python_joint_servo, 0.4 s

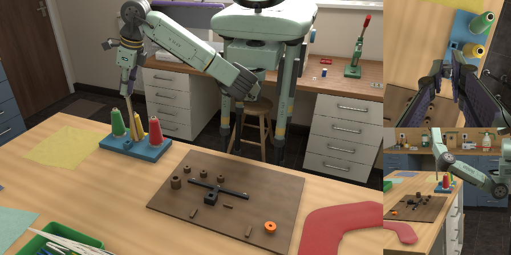R joints -14 115 59 71 69 109 4, 682 -280 1178, 5 -28 -96, -97 -25 2, 11. Torso joints 603. Base. Camera 1388 294 1576, -76 -37 -53, -42 91 -3
arm.servo_j([-0.240, 2.015, 1.023, 1.235, 1.203, 1.909, 0.069])
arm.gripper.move(0.011)
torso.move(0.603)
base.move(0.000, 0.000, 0.000)

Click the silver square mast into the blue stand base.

arm.servo_j([-0.178, 1.951, 1.012, 1.272, 1.201, 1.859, 0.247])
arm.gripper.move(0.000)
